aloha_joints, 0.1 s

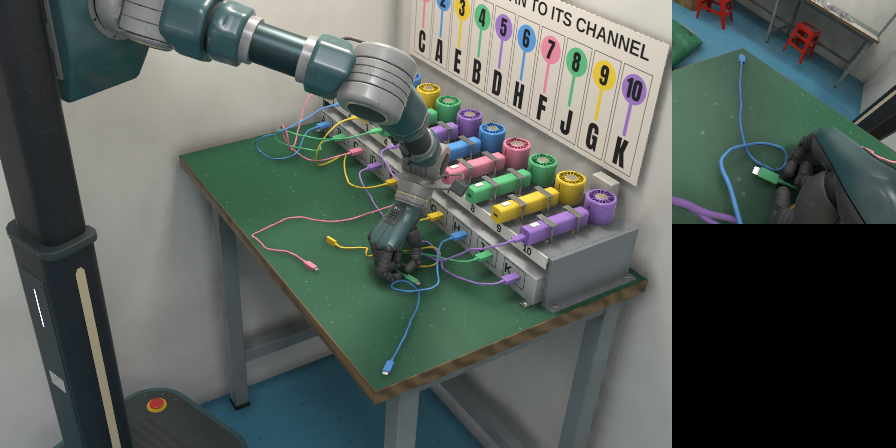R joints 64 65 -111 79 -87 80 30, 317 -456 -5, 1 -22 -98, -98 20 -5, 3, tips 17 33 106, 18 60 107, 6 43 74, -10 40 66, -21 39 59. Torso joints 797. Base. Camera -665 -1125 892, 64 54 -55, 65 -76 0
[1.110, 1.137, -1.929, 1.379, -1.520, 1.388, 0.523, 0.04, 0.017, 0.033, 0.106, 0.018, 0.060, 0.107, 0.006, 0.043, 0.074, -0.010, 0.040, 0.066, -0.021, 0.039, 0.059, 0.797, 0.000, 0.000, 0.000]

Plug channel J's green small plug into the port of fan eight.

[1.129, 1.127, -1.965, 1.361, -1.507, 1.374, 0.503, 0.05, 0.017, 0.033, 0.106, 0.017, 0.063, 0.110, 0.006, 0.043, 0.075, -0.010, 0.040, 0.066, -0.021, 0.039, 0.059, 0.796, 0.000, 0.000, 0.000]
